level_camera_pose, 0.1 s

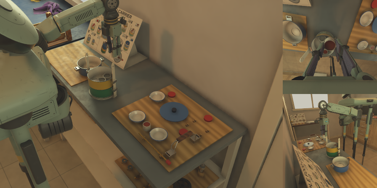R -136 728 1226, 1 100 0, 71 -1 -70, 33. Base. Camera 1742, 0 63 78, 100 0 0
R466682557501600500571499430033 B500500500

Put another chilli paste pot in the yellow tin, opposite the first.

R457679559500600500571500430030
